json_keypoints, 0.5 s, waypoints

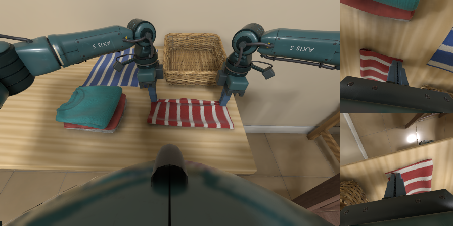R 468 -181 23, -7 5 -100, -100 2 8, 2. L 489 56 22, -18 -9 -98, 98 -3 -18, 1. Base. Head 0 52. Camera 104 0 425, 62 0 -79, 0 -100 0
{"right": {"points": [477.2, -186.7, 142.1, 479.4, -181.2, 21.7, 457.2, -180.7, 23.4]}, "left": {"points": [510.7, 66.5, 139.5, 499.6, 55.4, 20.0, 478.5, 56.1, 23.8]}, "base": [0.0, 0.0, 0.000], "head": [-0.001, 0.906]}

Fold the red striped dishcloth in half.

{"right": {"points": [481.1, -187.8, 141.1, 483.2, -181.3, 20.9, 463.2, -180.9, 22.2]}, "left": {"points": [516.4, 65.8, 139.5, 504.6, 54.9, 20.2, 484.9, 55.5, 23.7]}, "base": [0.0, 0.2, 0.000], "head": [0.001, 0.906]}
